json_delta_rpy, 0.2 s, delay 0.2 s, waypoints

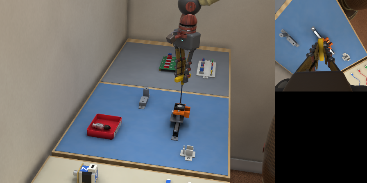R 518 213 188, 0 -1 -100, -92 38 0, 14. Camera 54 1682 844, 36 -83 -43, -91 -42 4

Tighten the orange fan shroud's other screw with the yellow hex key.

{"arm": {"position": {"x": 0.2, "y": -0.1, "z": 2.6}, "rotation": {"roll": 0.0, "pitch": -0.1, "yaw": 0.4}, "grip": 0.00}}
